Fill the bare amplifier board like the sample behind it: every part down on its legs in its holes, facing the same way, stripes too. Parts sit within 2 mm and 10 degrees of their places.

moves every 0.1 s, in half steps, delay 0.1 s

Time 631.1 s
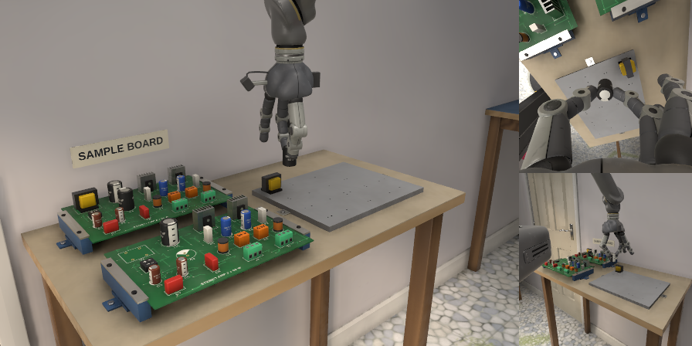C520 R513571484500600500469500595025t500474676i530596675m500522678r470601674e555434426

R439500410498428500500
R439500410500430500500
R441500410500430500500
R441500410498428500500
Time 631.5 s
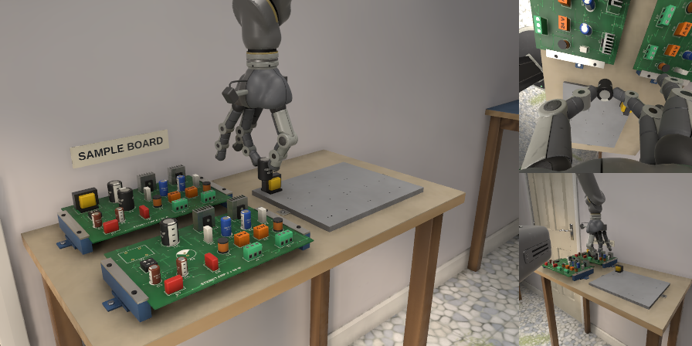C520 R500571464500600500423500564025t500474676i530595676m500522678r470606672e554432420

R439500412498428501500
R439500412500428502500
R439498410500428500500
R439500410500428500500
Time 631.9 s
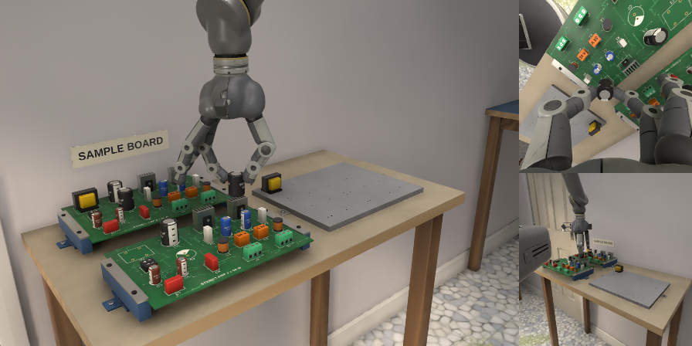C520 R486571444500600500401500512025t500474676i530595676m500522678r470606672e551433416

R439514412500428502500
R444528415500432502500
R453542429500444500500
R465550449500458500500
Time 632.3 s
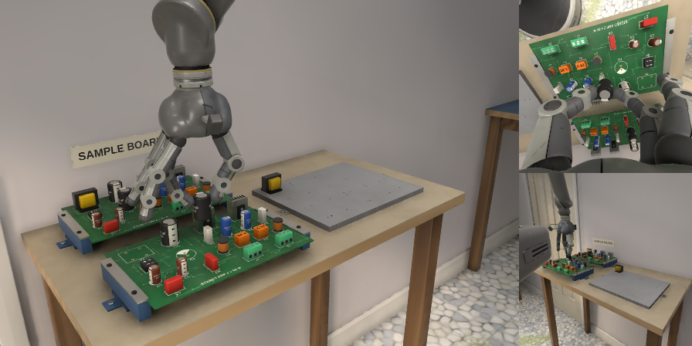C520 R473574424500600500409500458025t500474676i530595676m500522678r470606672e545439412

R480540473500476502500
R494522490
R500508498
hold
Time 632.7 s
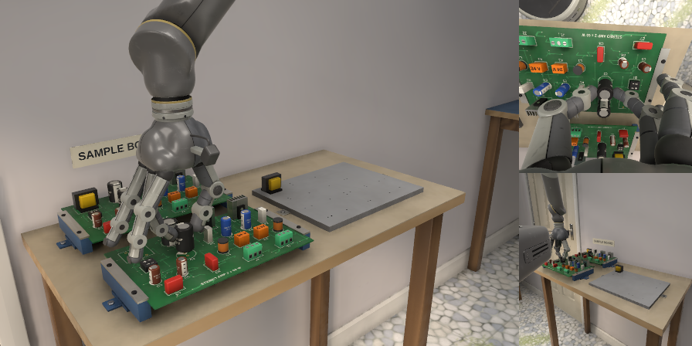C520 R467583417500600500420500440025t500474676i530595676m500522678r470606672e539446411

R500500502500500500500
R501500502
hold
R500500500
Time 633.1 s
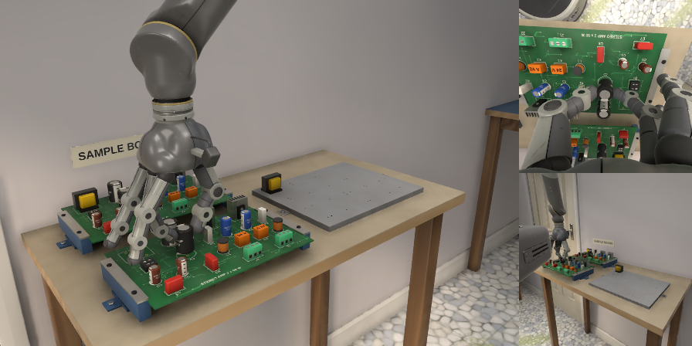C520 R468583417500600500420500440025t500474676i530595676m500522678r470606672e539446411

R498500500499500498500
R498502500
hold
R500504500
